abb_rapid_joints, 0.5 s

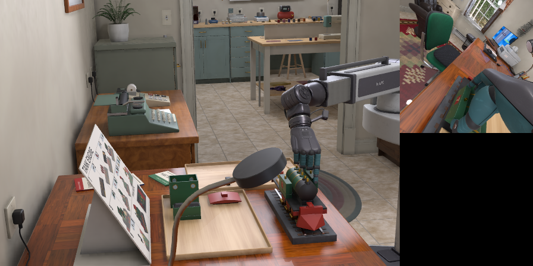R joints -28 90 103 32 -70 -60, 556 370 133, 0 1 -100, 14 99 1, 46, tips 15 0 122, 16 90 122, 7 32 70, -8 29 64, -17 31 56. Torso joints 586. Base. Camera 1175 1698 659, -21 -94 -26, -97 23 -3
MoveAbsJ [-27.6,89.6,103.1,31.7,-69.9,-60.3], vmax, fine, tool0;
g_MoveTo 46.5;
Set_thumb [15.0,-0.1,122.2];
Set_index [15.5,90.2,122.1];
Set_middle [7.2,32.5,69.5];
Set_ring [-7.7,28.9,64.2];
Set_little [-16.6,31.2,56.3];
Set_torso [586.2];
Set_base [0.0,0.0,0.0];

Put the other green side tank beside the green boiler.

MoveAbsJ [-27.6,89.0,103.5,31.8,-69.4,-60.6], vmax, fine, tool0;
g_MoveTo 31.7;
Set_thumb [16.3,21.9,121.1];
Set_index [15.7,75.2,122.9];
Set_middle [7.3,32.6,69.5];
Set_ring [-8.0,29.2,62.6];
Set_little [-16.1,31.2,57.3];
